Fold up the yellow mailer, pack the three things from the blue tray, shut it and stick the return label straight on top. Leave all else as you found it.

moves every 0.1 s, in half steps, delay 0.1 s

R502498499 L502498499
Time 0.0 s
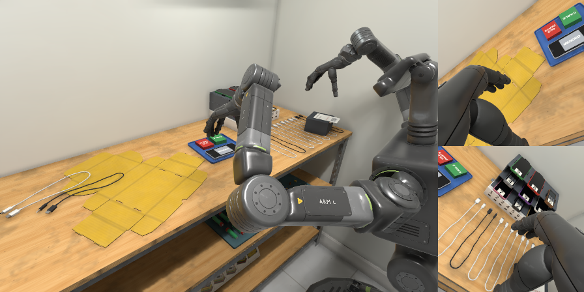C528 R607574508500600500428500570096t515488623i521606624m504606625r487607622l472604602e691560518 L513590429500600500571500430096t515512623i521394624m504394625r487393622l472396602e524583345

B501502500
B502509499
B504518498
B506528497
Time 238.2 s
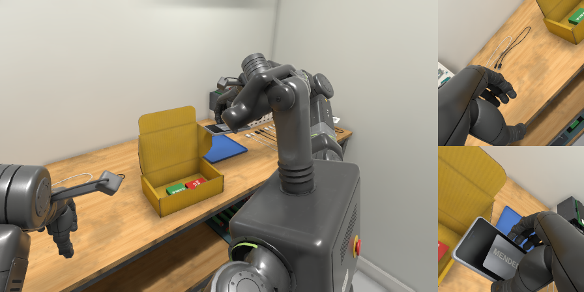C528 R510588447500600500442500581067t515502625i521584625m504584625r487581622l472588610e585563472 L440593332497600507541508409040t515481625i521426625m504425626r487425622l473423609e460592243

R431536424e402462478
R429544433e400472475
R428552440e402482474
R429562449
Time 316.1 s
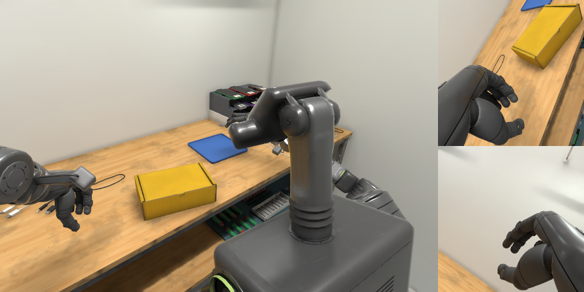C528 R517604476415542531460409515024t515527625i523566626m506566625r490540566l478539559e626634418 L438593346500600509502509400026t515474624i521433626m504433625r488432622l473430609e423592256

L503498501
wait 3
B500499499
B501494496
B504484490
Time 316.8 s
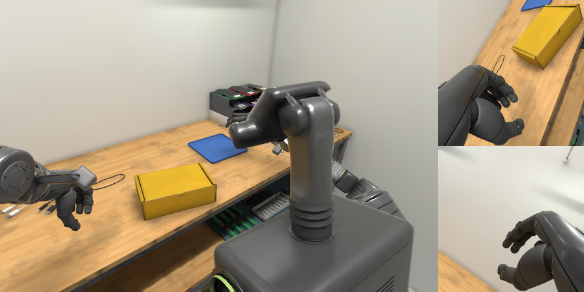C528 R517604476415542531460409514024t515527624i523566626m506566625r490540566l478539559e627634418 L438593346500600509502509400026t515474624i521433626m504433625r488432622l473430609e423592256

B506473483
B508462476
B509453470
B510445465
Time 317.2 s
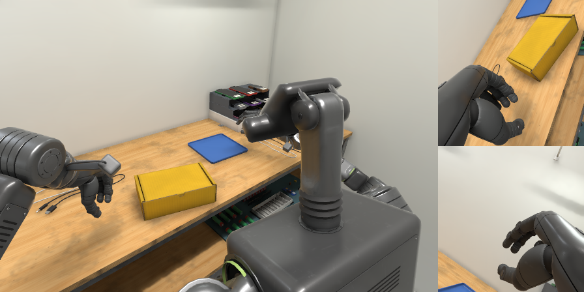C528 R531604485417542535461409516024t515527624i523566626m506566625r490540566l478539559e639634422 L447594358501600509497509400026t515474624i521433626m504433625r488432622l473430609e428592269

L504496500 B511440462
R502496496 B512435458
B512432457
B512432457
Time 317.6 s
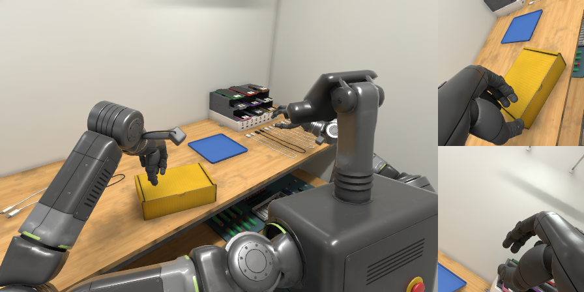C528 R564604501420542543463409520024t515527624i523566626m506566625r490540566l478539559e670634429 L468593383501600509488509401026t515474624i521433626m504433625r488432622l473430609e443592300

B512432457
B511437459
B511440461
B510447466
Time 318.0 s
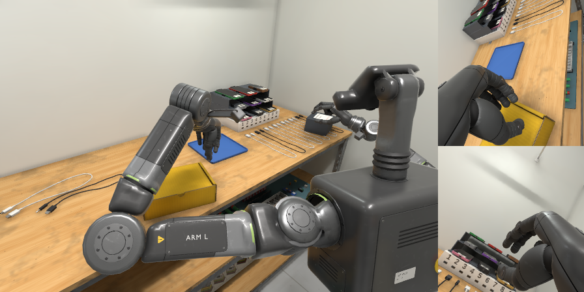C528 R616604519427542553466409525024t515527624i523566626m506566625r490540566l478539559e705634432 L504593415502600508474508404026t515474624i521433626m504433625r488432622l473430609e465592333

B509455471
B507464477
B505474483
B503485490
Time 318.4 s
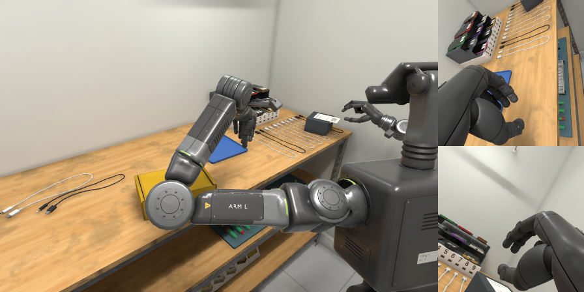C528 R650604526432542560469409528024t515527624i523566626m506566625r490540566l478539559e730634432 L529593433503600508466508406026t515474624i521433626m504433625r488432622l473430609e482592354

hold
hold
hold
hold
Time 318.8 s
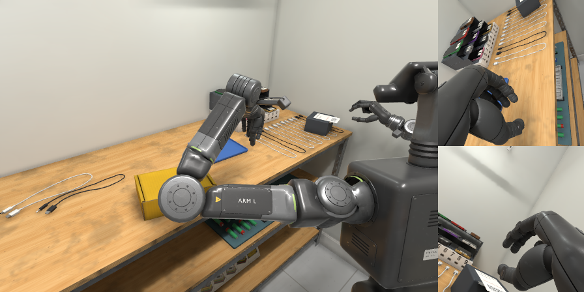C528 R656604527433542561469409528024t515527624i523566626m506566625r490540566l478539559e735634431 L533593436503600508464509407026t515474624i521433626m504433625r488432622l473430609e486592358

hold
hold
hold
hold
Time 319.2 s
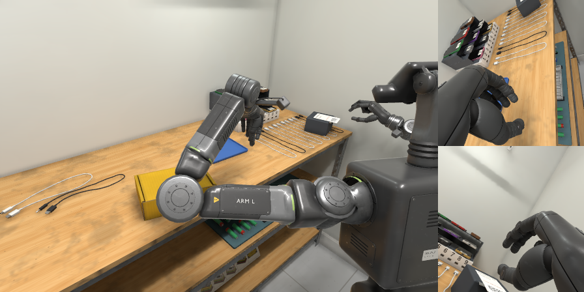C528 R656604527433542561469409528024t515527624i523566626m506566625r490540566l478539559e735634431 L533593436503600508464509407026t515474624i521433626m504433625r488432622l473430609e485592358

R517516518
R532536539
R538552554
R530552556
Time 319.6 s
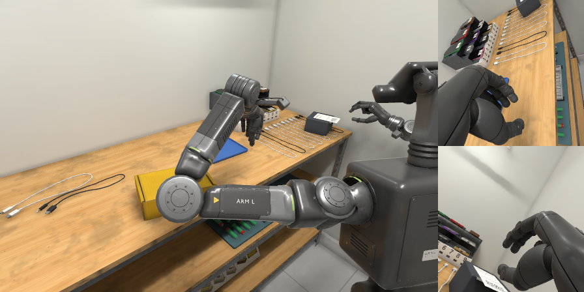C528 R657606529433542561469409528024t515527624i523566626m506566625r490540566l478539559e732638432 L533593436503600508464509407026t515474624i521433626m504433625r488432622l473430609e485592358

R512550558
R495546556
R489530537
R493512516
